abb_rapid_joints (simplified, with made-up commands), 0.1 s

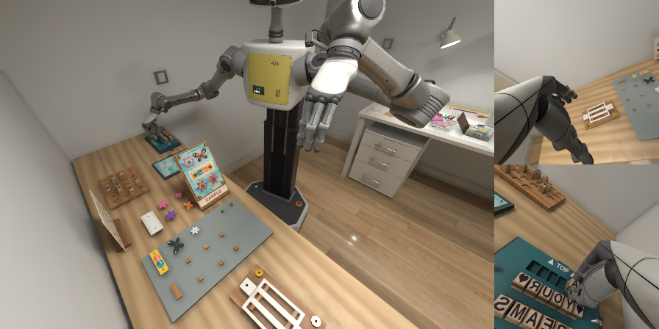R joints -25 47 24 108 46 -62 11, 363 -684 48, -4 1 -100, 94 -32 -4, 4, tips 16 37 134, 17 65 136, 7 48 68, -11 47 61. L joints 55 71 -15 121 73 -103 50, 593 356 474, 0 0 -100, -100 0 0, 104, tips 9 10 133, 25 -112 135, 7 -113 135, -11 -113 131. Torso joints 797. Base. Camera 1015 451 712, -65 -43 -63, -52 85 -4
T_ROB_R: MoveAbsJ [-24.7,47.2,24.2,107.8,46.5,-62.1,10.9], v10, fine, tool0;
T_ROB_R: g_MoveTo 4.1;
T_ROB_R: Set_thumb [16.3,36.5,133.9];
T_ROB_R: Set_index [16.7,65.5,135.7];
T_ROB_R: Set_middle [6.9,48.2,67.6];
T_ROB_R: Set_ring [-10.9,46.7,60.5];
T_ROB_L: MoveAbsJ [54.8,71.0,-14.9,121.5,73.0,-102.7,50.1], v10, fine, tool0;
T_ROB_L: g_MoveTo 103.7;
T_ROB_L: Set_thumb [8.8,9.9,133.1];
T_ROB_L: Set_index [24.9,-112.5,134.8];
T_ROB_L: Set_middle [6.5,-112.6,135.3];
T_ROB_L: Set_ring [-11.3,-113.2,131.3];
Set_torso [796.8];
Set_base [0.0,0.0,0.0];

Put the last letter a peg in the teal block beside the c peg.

T_ROB_R: MoveAbsJ [-23.4,48.8,23.0,106.5,47.4,-64.3,11.5], v80, fine, tool0;
T_ROB_R: g_MoveTo 4.9;
T_ROB_R: Set_thumb [16.3,36.0,133.7];
T_ROB_R: Set_index [16.7,66.5,135.7];
T_ROB_R: Set_middle [6.8,48.3,67.6];
T_ROB_R: Set_ring [-10.9,46.8,60.6];
T_ROB_L: MoveAbsJ [54.8,71.0,-15.0,121.4,72.9,-102.7,50.1], v10, fine, tool0;
